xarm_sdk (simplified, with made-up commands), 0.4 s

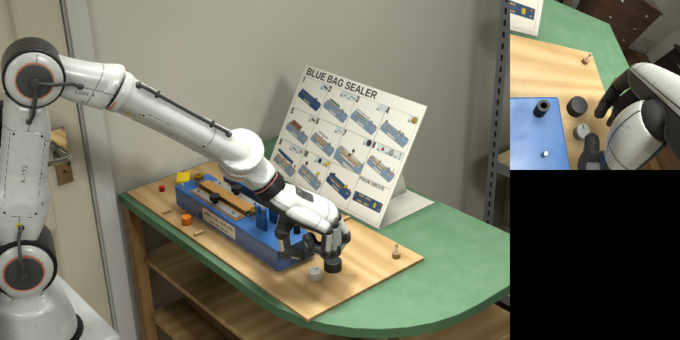R 582 -212 53, 0 0 -100, 79 -61 0, 15, tips 24 41 154, 25 93 157, 9 62 105, -14 57 94, -30 56 85. Base. Camera -322 -1293 960, 52 73 -44, 80 -60 -5
arm.set_servo_cartesian([581.5, -211.7, 53.4, 179.8, -0.1, 52.4])
arm.set_gripper_position(95)
arm.move_thumb(24.4, 40.9, 154.1)
arm.move_index(24.7, 93.0, 156.6)
arm.move_middle(8.9, 61.6, 105.2)
arm.move_ring(-13.9, 56.8, 94.0)
arm.move_little(-30.0, 55.5, 84.6)
base.move(0.0, 0.0, 0.0)

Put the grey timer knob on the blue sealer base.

arm.set_servo_cartesian([581.3, -213.0, 42.6, 179.1, -0.1, 52.4])
arm.set_gripper_position(93)
arm.move_thumb(23.8, 40.8, 154.1)
arm.move_index(24.7, 92.8, 156.4)
arm.move_middle(8.9, 61.7, 105.4)
arm.move_ring(-13.9, 56.7, 94.0)
arm.move_little(-30.4, 55.5, 84.7)
base.move(-0.1, -0.2, 0.0)
